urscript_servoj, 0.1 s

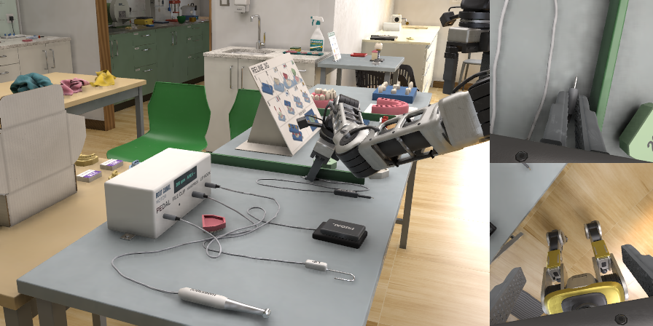R joints 117 20 -78 114 -58 98 -81, 278 -24 301, 0 0 -100, 0 -100 0, 110. L joints 60 6 -55 58 28 -86 75, 618 92 16, 36 14 -92, 57 -82 10, 10. Torso joints 435. Camera -377 977 494, 79 -53 -32, -55 -83 1
servoj([2.0334, 0.3546, -1.3657, 1.9916, -1.0197, 1.7047, -1.4208]) # right
rq_move(0) # right
servoj([1.0391, 0.0997, -0.9523, 1.0083, 0.4871, -1.4948, 1.3097]) # left
rq_move(233) # left
set_torso([0.435])

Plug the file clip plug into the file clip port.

servoj([1.0457, 0.1021, -0.9481, 1.0192, 0.4902, -1.5096, 1.3090]) # left
rq_move(255) # left
